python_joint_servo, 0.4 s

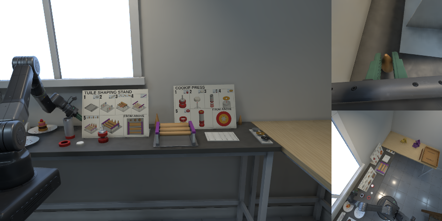R joints -21 62 68 -52 64 -58, 721 41 67, 24 -67 -71, -94 -33 -1, 20. Torso joints 480. Base. Camera -598 -701 496, 96 12 -26, 12 -99 -2
arm.servo_j([-0.365, 1.082, 1.187, -0.911, 1.110, -1.015])
arm.gripper.move(0.020)
torso.move(0.480)
base.move(0.000, 0.000, 0.000)

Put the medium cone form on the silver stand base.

arm.servo_j([-0.373, 1.013, 1.234, -0.909, 1.104, -1.037])
arm.gripper.move(0.000)
